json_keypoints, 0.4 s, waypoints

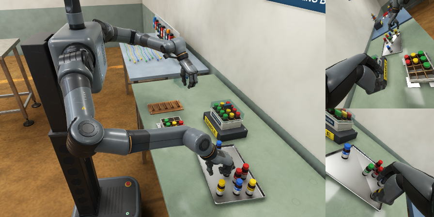R 573 -421 107, 0 1 -100, 100 8 0, 37, tips 17 20 124, 26 74 124, 6 73 124, -13 40 66. L 549 81 232, 0 -1 -100, -57 82 -1, 21, tips 17 -29 123, 25 -66 124, 6 -65 125, -13 -40 66. Base. Camera 298 -980 797, 9 83 -56, 99 -11 -1
{"right": {"points": [573.1, -422.5, 227.3, 545.2, -423.6, 107.3, 601.7, -419.2, 107.4], "thumb": [16.7, 20.4, 123.6], "index": [26.0, 73.8, 124.2], "middle": [5.6, 73.3, 124.4], "ring": [-13.1, 40.0, 66.4]}, "left": {"points": [549.1, 81.8, 352.2, 537.9, 97.3, 232.0, 560.9, 63.9, 232.4], "thumb": [16.6, -28.6, 123.3], "index": [25.2, -65.9, 124.3], "middle": [5.6, -65.4, 124.6], "ring": [-13.1, -40.3, 66.5]}, "base": [0.0, 0.0, 0.000]}

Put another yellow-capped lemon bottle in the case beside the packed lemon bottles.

{"right": {"points": [585.2, -452.0, 225.1, 557.3, -451.4, 105.1, 613.9, -450.5, 105.2], "thumb": [16.3, 19.8, 122.8], "index": [25.8, 73.8, 124.1], "middle": [5.6, 72.7, 124.3], "ring": [-13.3, 39.9, 66.5]}, "left": {"points": [549.4, 81.9, 352.1, 538.0, 97.5, 231.9, 561.2, 63.9, 232.3], "thumb": [16.7, -28.9, 123.4], "index": [25.4, -65.8, 124.3], "ring": [-13.3, -40.4, 65.9]}}
